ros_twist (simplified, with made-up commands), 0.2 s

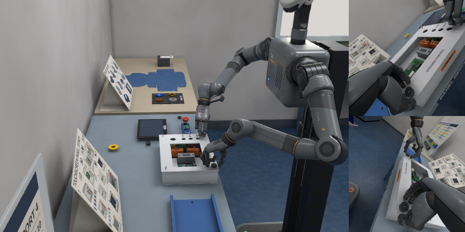R 412 -158 94, 1 -2 -100, 32 95 -1, 36, tips 17 21 123, 26 73 124, 6 73 124, -13 40 67. L 411 153 96, -2 -1 -100, -94 33 1, 36, tips 17 -20 123, 26 -73 124, 6 -73 125, -13 -40 67. Base. Camera 685 1497 928, -7 -91 -41, -100 7 1

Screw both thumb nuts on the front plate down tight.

right_twist: {linear: {x: -0.002, y: 0.001, z: 0.000}, angular: {x: -0.01, y: -0.01, z: 1.96}}
right_gripper: {position: 0.024}
right_thumb: {thumb_x: 0.001, thumb_y: 0.042, thumb_z: 0.000}
right_index: {index_x: -0.004, index_y: -0.036, index_z: 0.000}
right_middle: {middle_x: 0.000, middle_y: -0.043, middle_z: 0.000}
right_ring: {ring_x: 0.000, ring_y: 0.000, ring_z: 0.000}
left_twist: {linear: {x: 0.000, y: 0.000, z: 0.000}, angular: {x: 0.03, y: 0.02, z: 1.96}}
left_gripper: {position: 0.024}
left_thumb: {thumb_x: 0.000, thumb_y: -0.041, thumb_z: -0.001}
left_index: {index_x: -0.006, index_y: 0.040, index_z: 0.000}
left_middle: {middle_x: 0.000, middle_y: 0.040, middle_z: 0.001}
left_ring: {ring_x: 0.000, ring_y: 0.000, ring_z: 0.000}
cmd_vel: {linear: {x: 0.000, y: 0.000}, angular: {z: 0.00}}
